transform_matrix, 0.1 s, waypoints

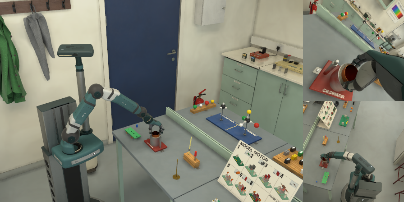R 262 561 102, 0 0 -100, 36 93 0, 53, tips 15 11 124, 24 79 125, 6 79 125. Base. Camera 1580 -633 1281, -67 59 -46, 65 76 1
matrix: -0.932 0.364 -0.001 0.262 0.364 0.932 -0.002 0.561 0.000 -0.002 -1.000 0.102; gripper: 0.053; thumb: 0.015 0.011 0.124; index: 0.024 0.079 0.125; middle: 0.006 0.079 0.125
base: 0.000 0.000 0.000

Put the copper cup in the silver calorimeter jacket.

matrix: -0.932 0.362 -0.003 0.262 0.362 0.932 -0.004 0.561 0.001 -0.004 -1.000 0.102; gripper: 0.059; thumb: 0.015 0.007 0.124; index: 0.024 0.083 0.125; middle: 0.006 0.083 0.125
